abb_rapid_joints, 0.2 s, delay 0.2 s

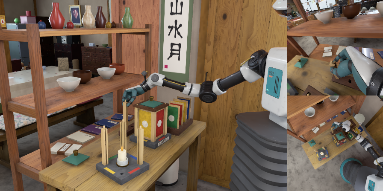R joints 32 44 70 57 -53 36, 615 -513 190, 44 55 -71, 78 -63 0, 7, tips 15 29 124, 16 58 125, 7 44 66, -10 40 59, -21 39 53. Torso joints 378. Base. Camera 708 882 640, -13 -95 -27, -99 14 1
MoveAbsJ [31.8,43.8,70.5,57.1,-53.0,36.5], vmax, fine, tool0;
g_MoveTo 6.9;
Set_thumb [14.9,28.9,124.2];
Set_index [15.8,57.5,125.4];
Set_middle [6.6,44.0,66.4];
Set_ring [-9.6,40.3,58.8];
Set_little [-21.1,39.4,53.3];
Set_torso [377.7];
Set_base [0.0,0.0,0.0];

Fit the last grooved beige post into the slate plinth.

MoveAbsJ [33.1,40.5,79.4,43.5,-56.9,53.3], vmax, fine, tool0;
g_MoveTo 0.0;
Set_thumb [16.9,46.6,119.1];
Set_index [18.9,40.7,119.1];
Set_middle [6.6,45.0,63.4];
Set_ring [-10.5,41.7,55.9];
Set_little [-20.9,39.8,52.2];
Set_base [0.1,0.1,0.0];
